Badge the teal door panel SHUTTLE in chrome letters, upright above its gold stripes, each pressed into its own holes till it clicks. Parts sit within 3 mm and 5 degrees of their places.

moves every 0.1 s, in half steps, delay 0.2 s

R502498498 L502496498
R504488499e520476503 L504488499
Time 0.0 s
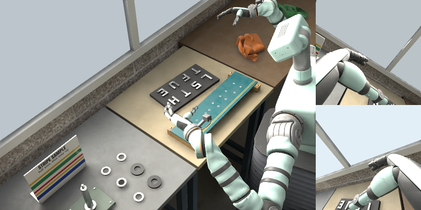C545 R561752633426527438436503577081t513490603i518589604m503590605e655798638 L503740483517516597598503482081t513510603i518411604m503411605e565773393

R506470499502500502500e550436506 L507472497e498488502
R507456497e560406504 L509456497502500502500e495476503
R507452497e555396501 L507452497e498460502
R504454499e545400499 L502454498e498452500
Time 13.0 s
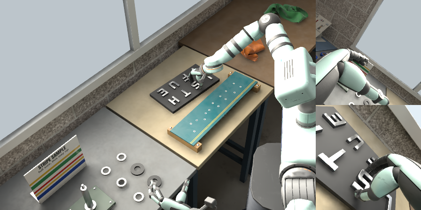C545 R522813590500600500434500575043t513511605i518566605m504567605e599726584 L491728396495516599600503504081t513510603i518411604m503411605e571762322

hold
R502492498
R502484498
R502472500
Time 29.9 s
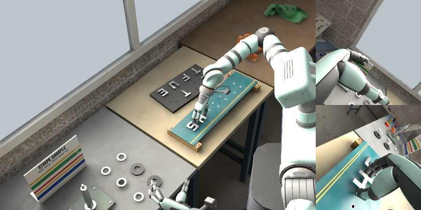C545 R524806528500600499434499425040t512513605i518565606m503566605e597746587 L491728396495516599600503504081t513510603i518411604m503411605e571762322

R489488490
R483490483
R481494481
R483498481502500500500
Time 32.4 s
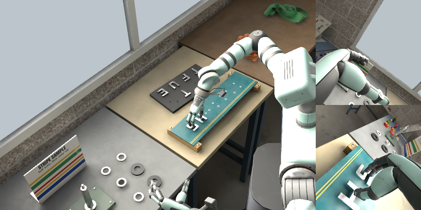C545 R519803523500600500434500425043t514513605i518568605m503568605e590748585 L491727396495516599600503504081t513510603i518411604m503411605e571762322

R502514502
R504522501
R504530503t499499500
R501534504
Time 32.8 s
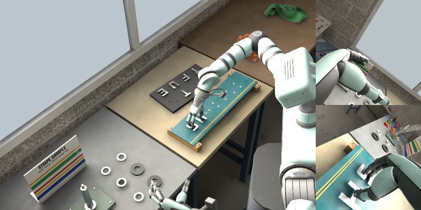C545 R519805522500600501434500425044t513511605i517568605m503568605e590749585 L492727395495516599600503504081t513510603i518411604m503411605e571762322

R501536504m501500500
Rt501501500
Ri501501501
Rt501502500
R503532507t501503501m501501500
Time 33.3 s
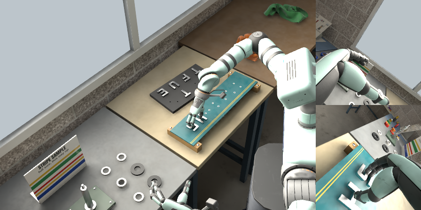C545 R518805522500600501434501425045t512509604i517567605m503567605e589749585 L492728395495516599600503504081t513510603i518411604m503411605e571762322

R503524507t502503501
R503514505t502502501i501502501m501502500
R503494507i500502501m501502500e502486500
R500476510m501502500e504480501
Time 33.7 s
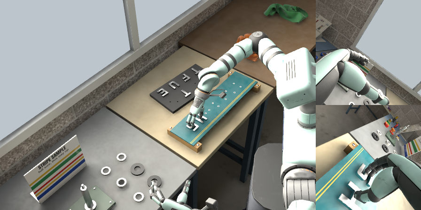C545 R519805522500600500434500425045t512510604i518568605m503568605e589749585 L492728395495516599600503504081t513510603i518411604m503411605e571762322

R496462522500502502500t500499500m500501500
R493462539m499500500
R483476564500504500500
R474490585t499499500i500499499
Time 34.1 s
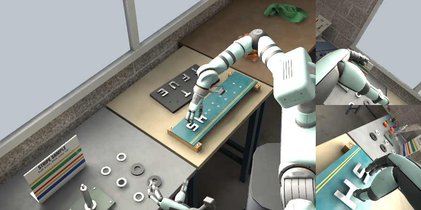C545 R518801525500600500433500426046t514511605i518570606m504570605e591746585 L491728396495516599600503504081t513510603i518411604m503411605e571762322

R470498596500504500500
R467500600500506500500
R467498602502506500500
R469498602502506500500
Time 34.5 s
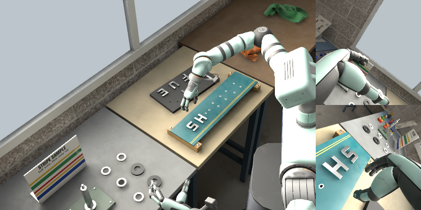C545 R512798542500600500431500427047t513510605i518569605m503570605e594744586 L491727396495516599600503504081t513510603i518411604m503411605e571762322

R469500602
R469504602502506500500
R469512600502506500500
R470518594502506500500
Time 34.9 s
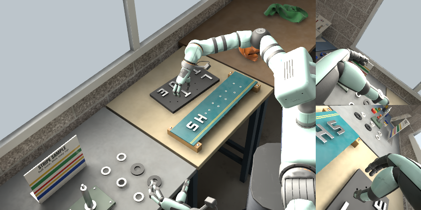C545 R504798568500600499428500430047t513510605i518569605m503570605e590747585 L491727396495516599600503504081t513510603i518411604m503411605e571762322

R475524579
R481526562502504500500
R489520539
R495514517
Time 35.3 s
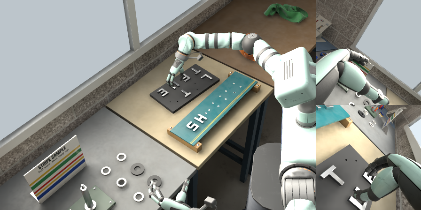C545 R498802585500600499426500433047t513510605i518569605m503570605e583751582 L491728396495516599600503504081t513510603i518411604m503411605e571762322

R499506504
hold
hold
R502504500
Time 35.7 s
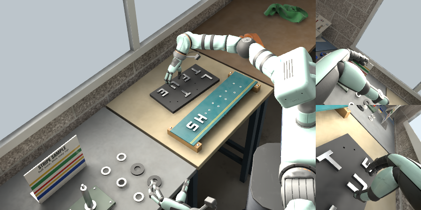C545 R496806591500600499425500434047t513510605i518569605m503570605e578753580 L491728396495516599600503504081t513510603i518411604m503411605e571762322

R502510500
R502516498
R502520498
R502520498
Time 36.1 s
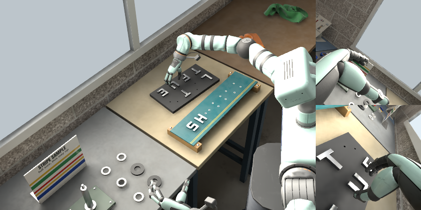C545 R496807591500600500425500434047t513510605i518569605m503570605e578754580 L491728396495516599600503504081t513510603i518411604m503411605e571762322

R502516498t500503500i500497500m500497500
R502510498t500505500i500495500m500495500
R502506498i500495500m500495500
Rt500501500i500499500m500499500
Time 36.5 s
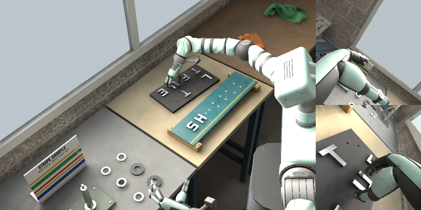C545 R496812591500600500425500434046t513510605i518568605m503569605e577756580 L491728396495516599600503504081t513510603i518411604m503411605e571762322

Rt500506499i500496500m500498500
Rt500504500m500495500
Rt500504500i500496500
Rt500499500i500501500m500495500
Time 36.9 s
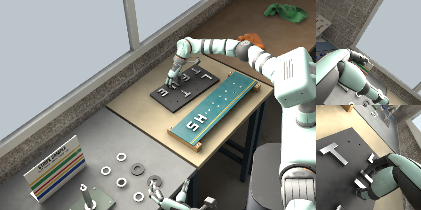C545 R496813591500600500425500434035t513516604i518563605m503564605e577757579 L491728396495516599600503504081t513510603i518411604m503411605e571762322

Rt500506499i500498500m500500499
Rt501513498i500494499m500498499
Rt501518496i499490498m500496499
Rm500495499
